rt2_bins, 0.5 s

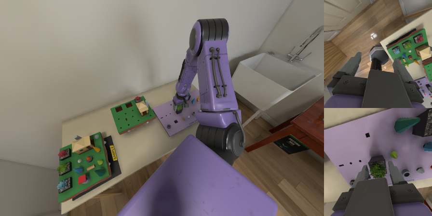R 358 -493 70, 0 0 -100, -33 -94 0, 59. L 401 389 342, 0 0 -100, 50 -87 0, 94. Base. Head -45 53. Camera 103 -54 718, 42 -43 -80, -71 -70 0

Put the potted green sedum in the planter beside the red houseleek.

0 128 128 127 128 128 128 103 128 128 128 128 128 128 0 128 128 128 128 128
